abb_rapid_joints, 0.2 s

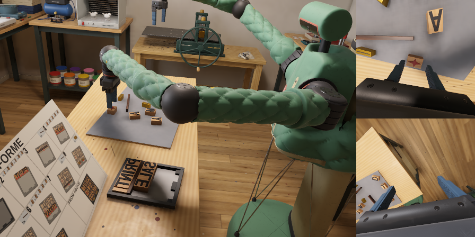R joints 124 52 -110 76 -72 101 -145, 857 -501 300, 0 0 -100, -22 -98 0, 110. L joints 99 33 -97 83 97 -88 -127, 903 146 60, 0 0 -100, -5 100 0, 55. Torso joints 527. Base. Camera 456 1271 652, 11 -87 -48, -98 -17 8
T_ROB_R: MoveAbsJ [123.5,51.9,-109.9,75.6,-72.5,101.5,-145.3], vmax, fine, tool0;
T_ROB_R: g_MoveTo 110.0;
T_ROB_L: MoveAbsJ [98.8,32.8,-96.9,83.1,97.0,-88.4,-127.5], vmax, fine, tool0;
T_ROB_L: g_MoveTo 54.7;
Set_torso [526.5];
Set_base [0.0,0.0,0.0];

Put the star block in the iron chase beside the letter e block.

T_ROB_R: MoveAbsJ [123.5,51.9,-110.0,75.6,-72.5,101.4,-145.3], vmax, fine, tool0;
T_ROB_L: MoveAbsJ [98.6,32.6,-96.9,83.0,96.8,-88.1,-127.6], vmax, fine, tool0;
Set_base [0.1,0.0,0.0];
